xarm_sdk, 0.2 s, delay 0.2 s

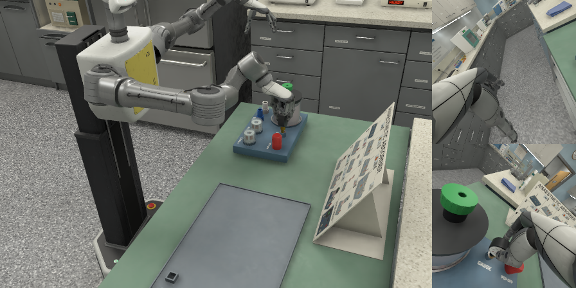R 646 66 121, 5 -6 -100, 99 -14 6, 9, tips 15 32 134, 17 65 135, 7 49 67, -11 47 60. L 443 540 274, -1 -1 -100, -93 -36 1, 104, tips 9 10 133, 25 -112 135, 7 -113 135, -11 -113 131. Base. Camera 888 -1304 954, -29 77 -56, 95 31 -7
right.set_servo_cartesian([645.6, 65.6, 121.0, 176.7, 2.8, 81.6])
right.set_gripper_position(75)
right.move_thumb(15.5, 31.7, 134.0)
right.move_index(16.7, 65.4, 135.1)
right.move_middle(7.3, 48.9, 67.3)
right.move_ring(-10.6, 46.7, 60.4)
left.set_servo_cartesian([443.1, 539.9, 274.5, 179.6, -0.2, -68.9])
left.set_gripper_position(850)
left.move_thumb(8.8, 9.9, 133.1)
left.move_index(24.9, -112.5, 134.8)
left.move_middle(6.5, -112.6, 135.3)
left.move_ring(-11.4, -113.2, 131.3)
base.move(0.0, 0.0, 0.0)

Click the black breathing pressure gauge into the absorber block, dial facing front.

right.set_servo_cartesian([646.7, 64.9, 121.0, 176.9, 2.8, 81.6])
right.set_gripper_position(0)
right.move_thumb(16.5, 59.8, 124.0)
right.move_index(21.8, 37.8, 122.9)
right.move_middle(7.2, 48.5, 67.6)
right.move_ring(-10.6, 46.1, 60.7)
left.set_servo_cartesian([443.4, 539.9, 274.5, 179.6, -0.2, -68.9])
